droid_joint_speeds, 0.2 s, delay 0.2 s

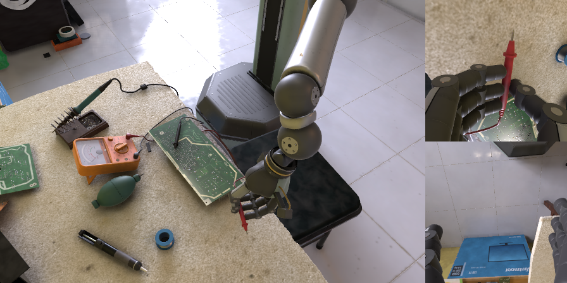R joints 135 49 -100 138 -84 37 88, 352 -200 266, 0 0 -100, 0 100 0, 126, tips 0 -75 145, 23 74 147, 0 74 147, -23 74 147. L joints 100 60 -125 35 -60 38 -127, 585 690 77, 33 -13 -94, 86 -36 35, 3, tips 0 23 148, 23 2 138, 0 2 139, -23 2 139. Torso joints 475. Camera 854 975 752, -35 -55 -76, -84 54 0

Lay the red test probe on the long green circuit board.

[0.00, 0.00, 0.00, 0.00, 0.00, 0.00, 0.00, 0.00, 0.000, 0.000, 0.000, 0.000, 0.000, 0.000, 0.000, 0.000, 0.000, 0.000, 0.000, 0.000, 0.12, -0.27, -0.58, 0.05, 0.07, 0.61, -0.86, 1.00, 0.000, 0.000, 0.000, 0.000, 0.000, 0.000, 0.000, 0.000, 0.000, 0.000, 0.000, 0.000, 0.000]
